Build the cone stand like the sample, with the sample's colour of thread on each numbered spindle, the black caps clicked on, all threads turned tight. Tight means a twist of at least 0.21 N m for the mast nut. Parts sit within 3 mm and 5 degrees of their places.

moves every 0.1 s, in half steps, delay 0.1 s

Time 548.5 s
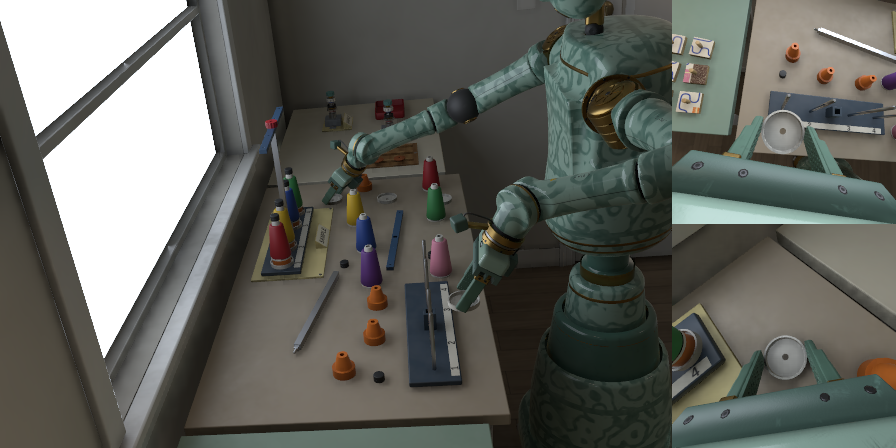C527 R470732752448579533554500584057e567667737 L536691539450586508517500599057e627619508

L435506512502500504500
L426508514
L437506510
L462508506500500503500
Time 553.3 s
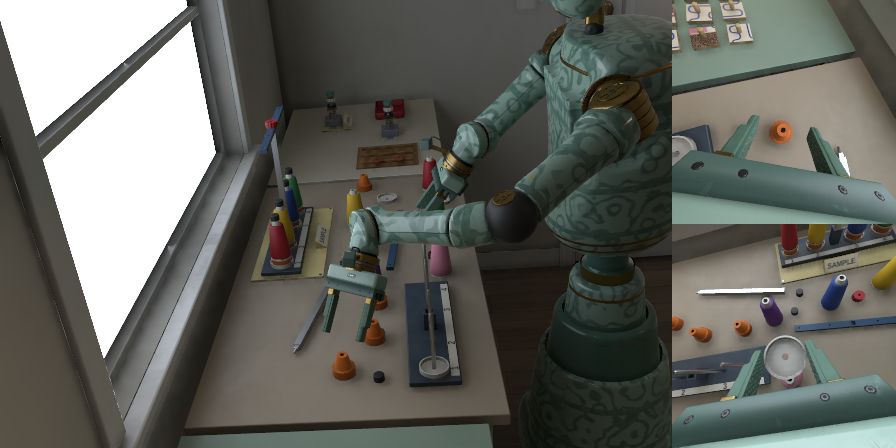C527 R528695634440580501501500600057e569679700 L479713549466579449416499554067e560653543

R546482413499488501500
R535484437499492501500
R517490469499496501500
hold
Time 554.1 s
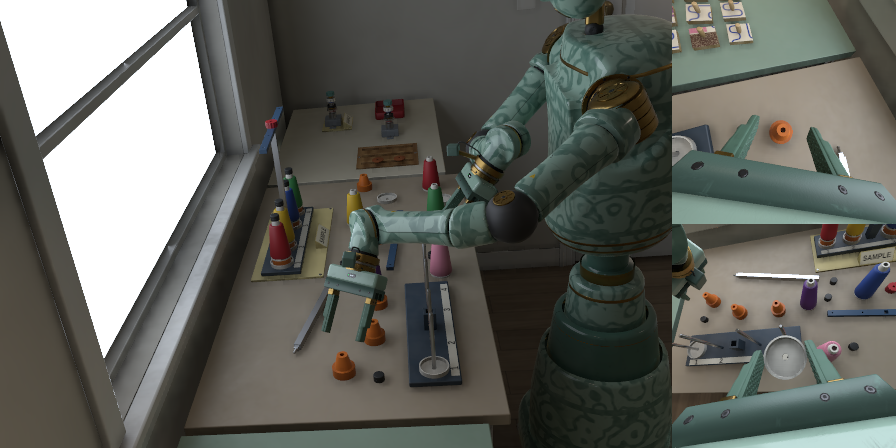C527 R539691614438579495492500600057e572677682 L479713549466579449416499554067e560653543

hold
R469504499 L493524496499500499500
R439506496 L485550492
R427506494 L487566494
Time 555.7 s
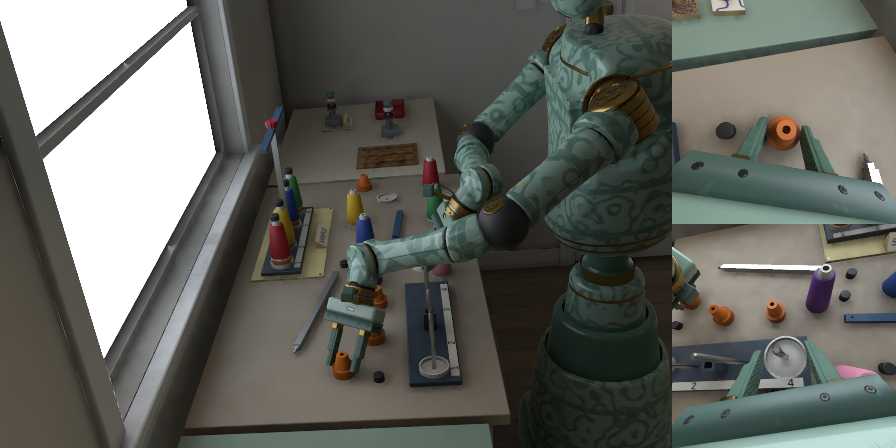C527 R524714612438579495492500600057e567673687 L477731548467579448416500554045e558661552

R500554503
R501538501
R501530501501500499500
R500514500
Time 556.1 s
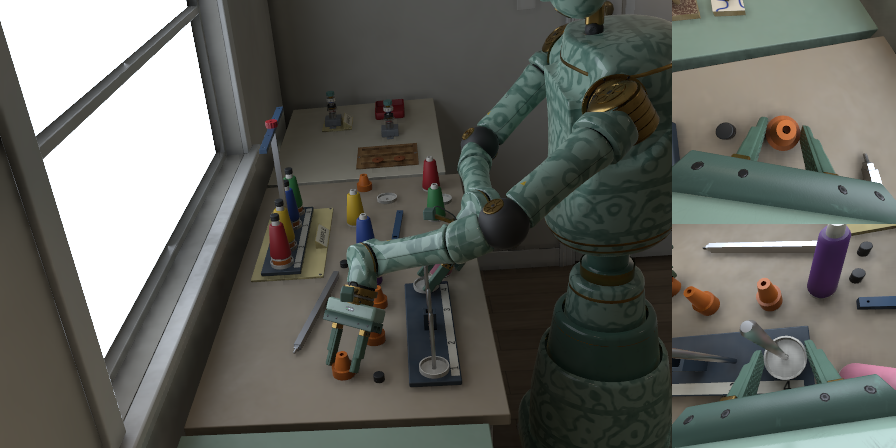C527 R524727612439579494492501600056e569676686 L477731548467579448416500554045e558661552

R501504501
R501500501
hold
R501500501500500500510
R501500501500500500508
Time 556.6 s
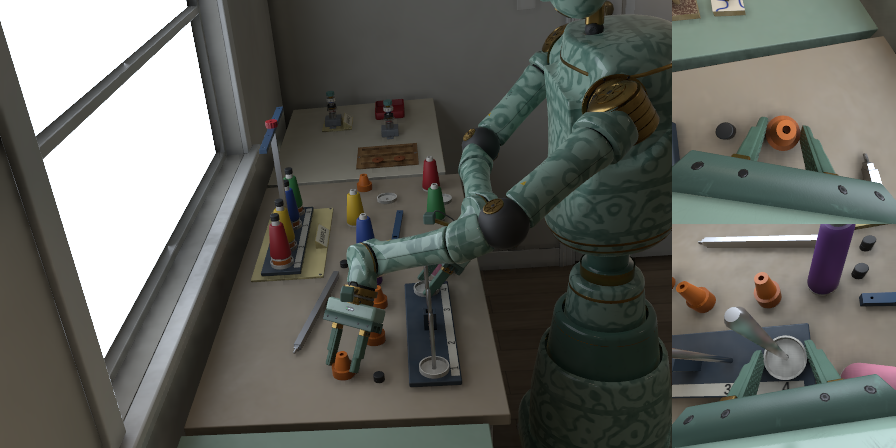C527 R524729612439579495492500600056e570676686 L477731548467579448416500554045e558661552

R500500500
hold
R503492500 L503494500
R514468502 L503470500
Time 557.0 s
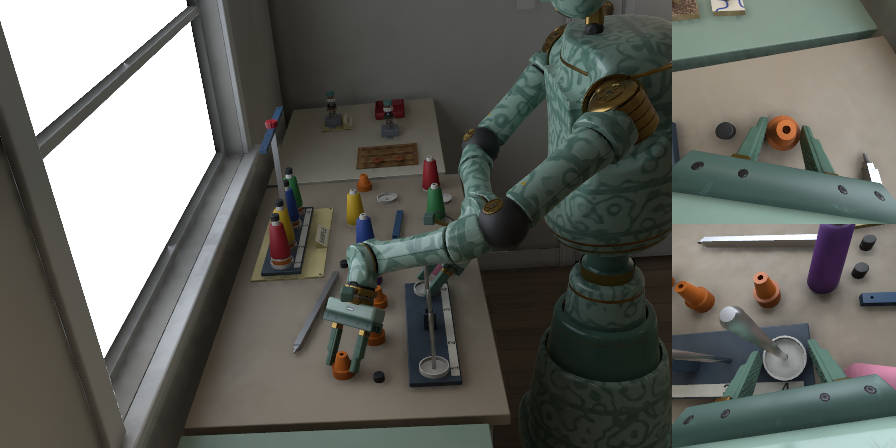C527 R524729612439579495492500600064e570676686 L477731548467579448416500554045e558661552

R527438503 L509442502500502500500
R540406504 L527416508500508500500e519462439
R549392509500502500500 L552406514501516499500e535454422
R560402532500510497500 L570404517504522496500
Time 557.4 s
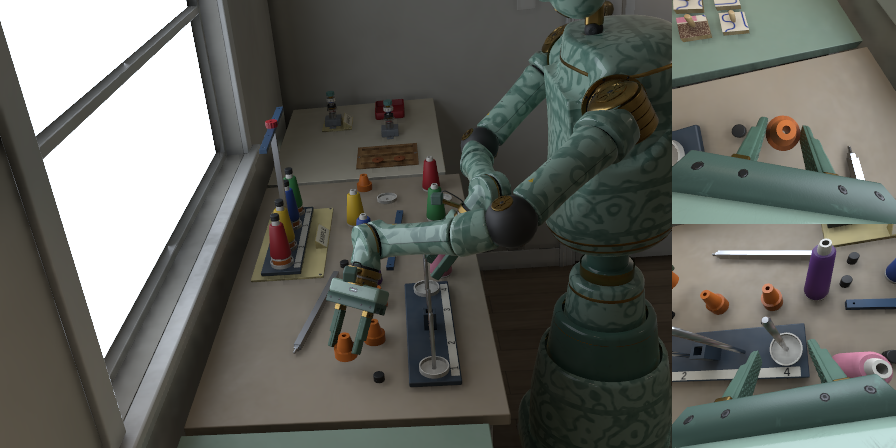C527 R530715613439579494491500600064e569677688 L481718549465579449418500557045e560656545

R566426564498518493500 L580408521503524494500
R551460599497526492500 L585410522503526494500
R525484625497532492500 L585412522503528494500
R497500632498532493500 L591430515503534494500
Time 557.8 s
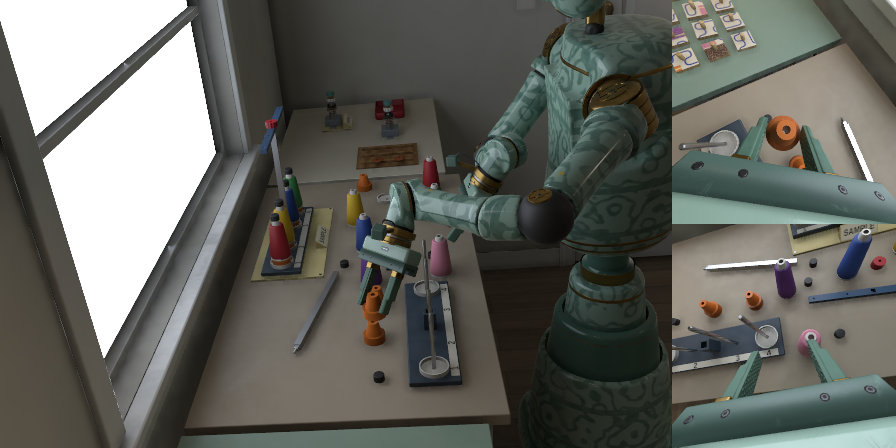C527 R541702628442582500505503600064e578686692 L497698553458581458430500571045e571647528

R475502633500532494500 L601450507504542496500
R463502634500532494500e557540535 L612474495503552497500
R465500632500530494500e558534522 L613492485501560499500
R466502634501530493500e545524522 L600502464501568501500
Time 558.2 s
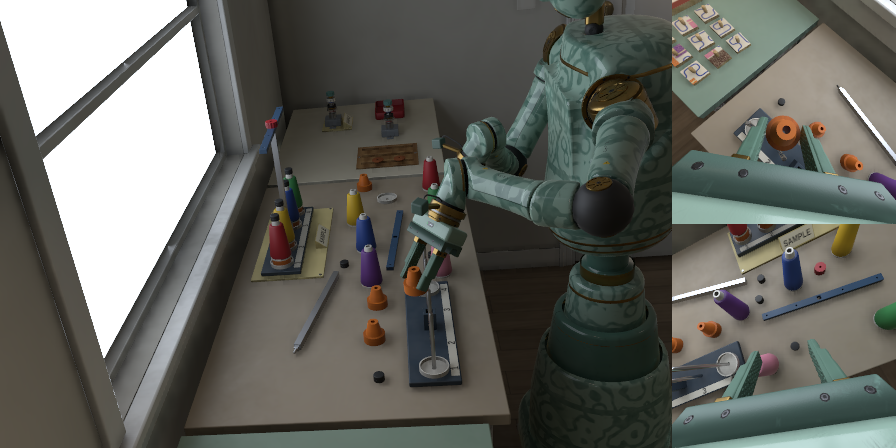C527 R536702656448585510526504596064e590696702 L518690554449582475457500590045e590638514

R465500635500530494500e530514524 L578500446500570506500
R463502634501530496500e524510519 L552498445500558508500
R463502634501530496500e517508508 L530496454499542507500
R463502634503530497500e504502517 L513498474499522504500
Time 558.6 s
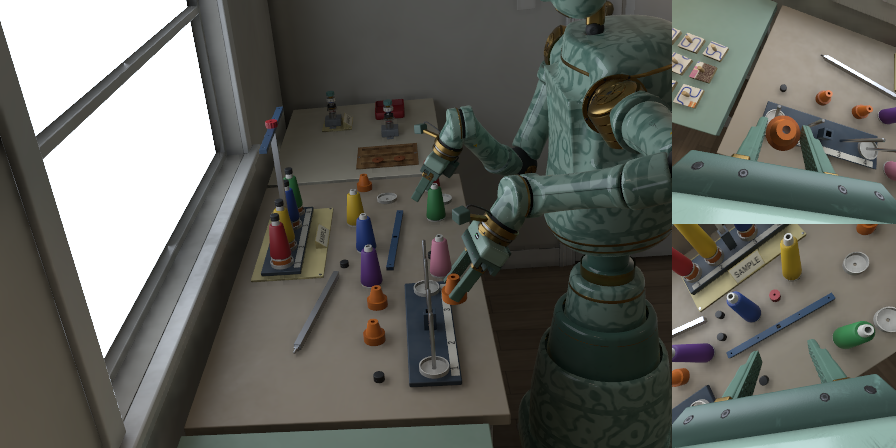C527 R529702683454587520546503589064e597700706 L533689544439580500499500600045e622622508

R463502634503530497500 L504500490
R463500634503530500500
R463498636503532500500
R465498635503532500500
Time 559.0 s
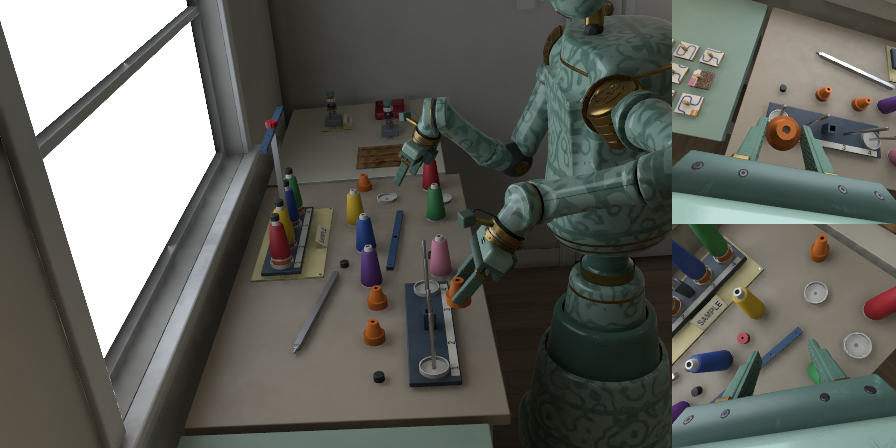C527 R522702711461587530564502577064e596699713 L533689542438579503505500600045e627619508

R464500629503530500500
R456504630503530500500
R450508624503528500500
R440512621501524501500
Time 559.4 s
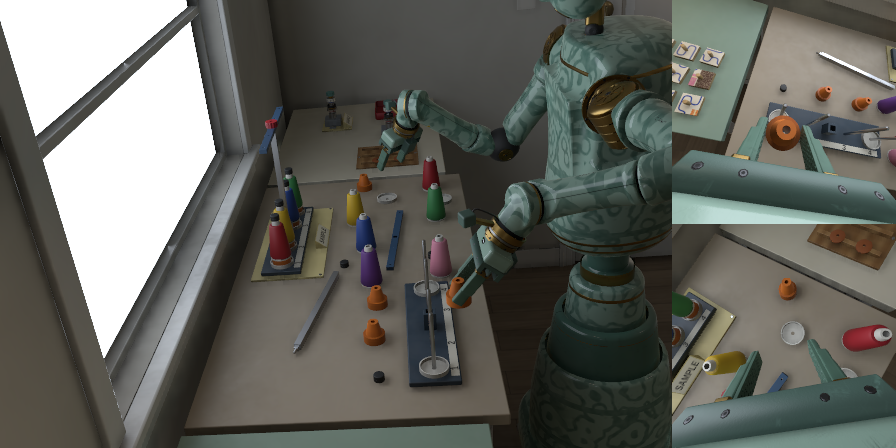C527 R513703737470587539579500562064e591694728 L534689542439579503505500600045e627619508

R432516614503520503500
R428522607503518503500
R430526596503518503500
R451534566503512503500
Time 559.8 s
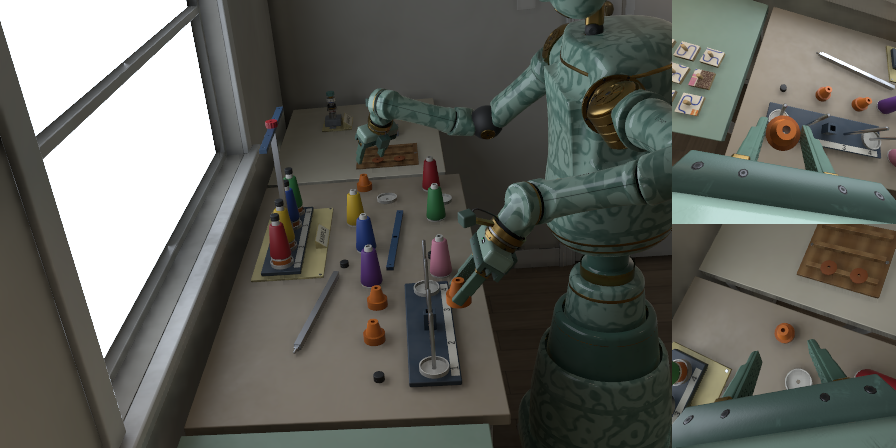C527 R499707761476586544587499549064e582682741 L534689542439579503505500600045e627619508

R474538535
R489526512
hold
R501502499
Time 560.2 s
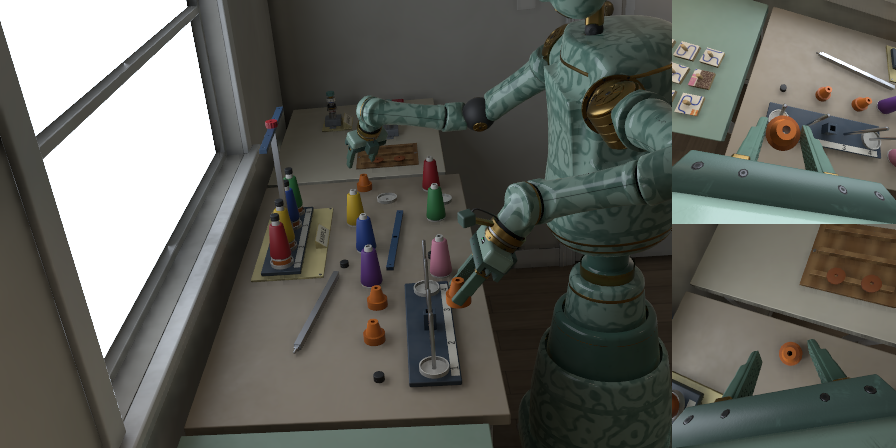C527 R494713768477586546589500546064e578676743 L533689542439579503505500600045e627619508

hold
hold
hold
R503526503 L473502500
R505552507 L445504502
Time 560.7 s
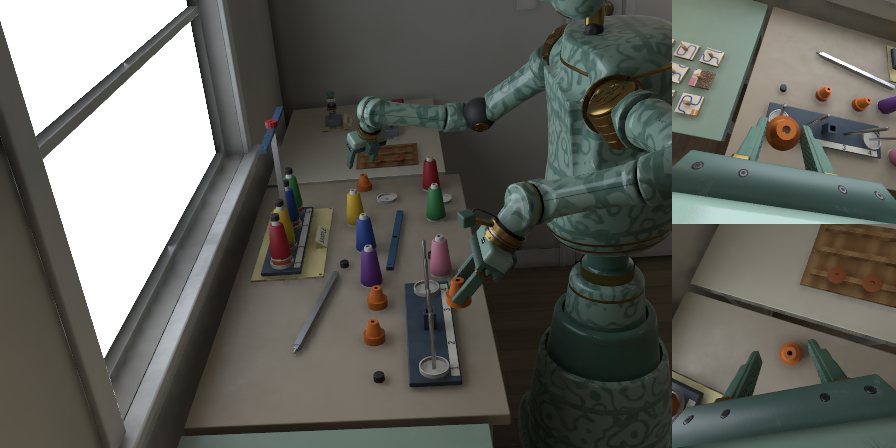C527 R494713767476586546589500546064e578676743 L533689542439579503505500600045e627619508

R505564507 L435504503
R502562504 L445504502499500501500
R503554500 L467508500
R501542499 L490516499
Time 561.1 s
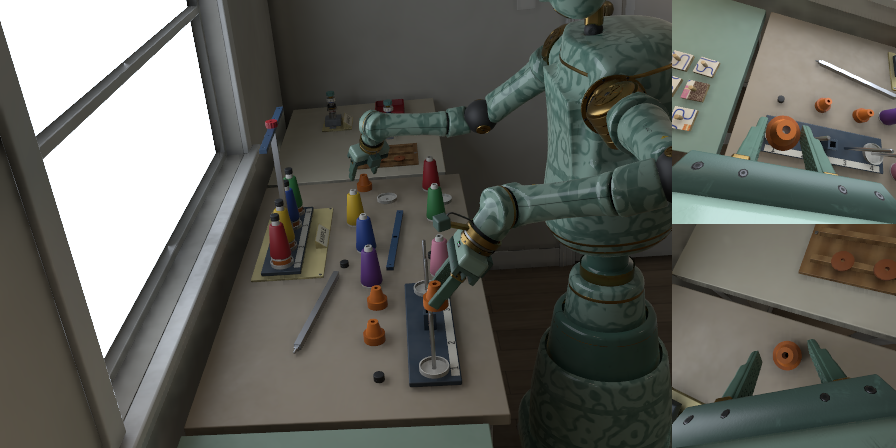C527 R494725769477586546589500546064e579678743 L522691542439579503505500600045e617625508

R501524499 L500520500
R500510500500500500474 L503524500
R500500500 L501534501
L500548500
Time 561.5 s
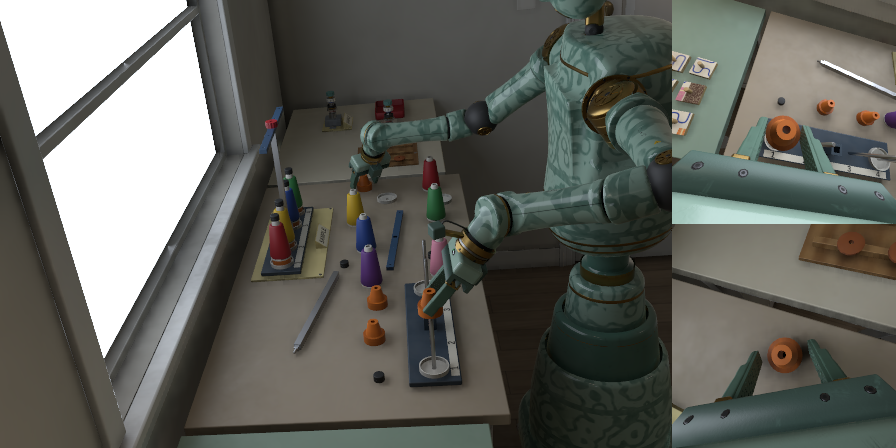C527 R494731768477586546589500546056e579678742 L520695542438579503505501600045e614627508

L501566499
L501578499
R501498501500500500493 L501582499
L501580499
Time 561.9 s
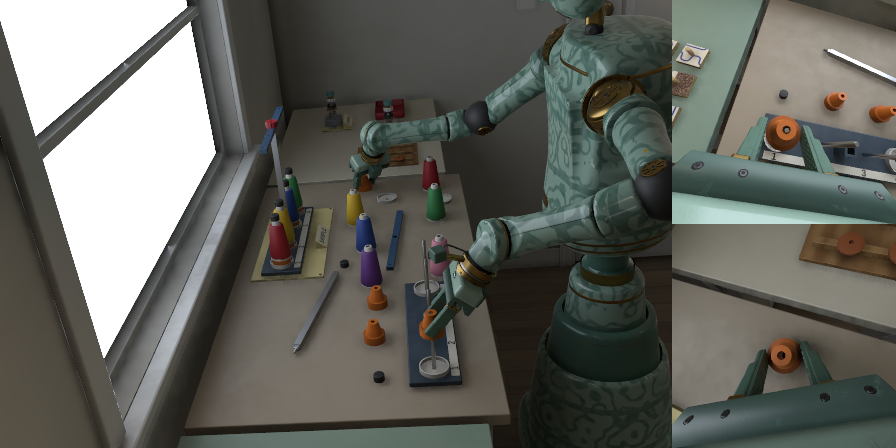C527 R494731768477586546589500546045e579678742 L520708542438579503505500600045e610631508

L501568499
L501552499
L500538500
L500528500
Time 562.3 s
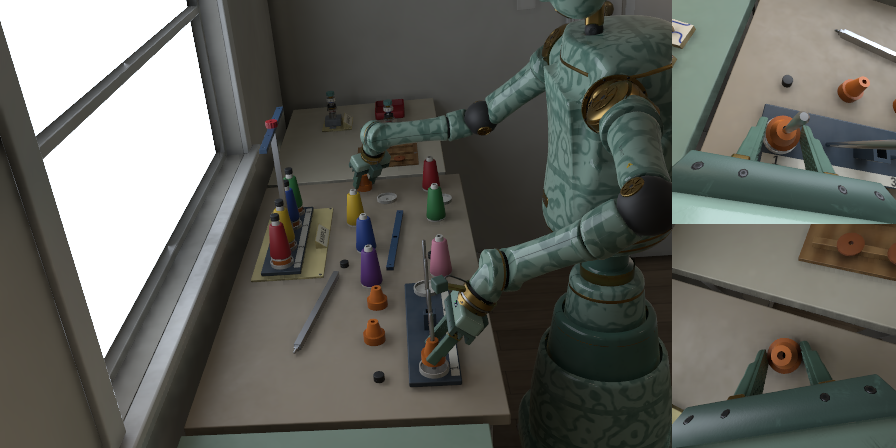C527 R495731769477586546589500546045e579678742 L520722542438579503505500600045e605637510

L501514499
L501504499
hold
hold
L500500500499500499510
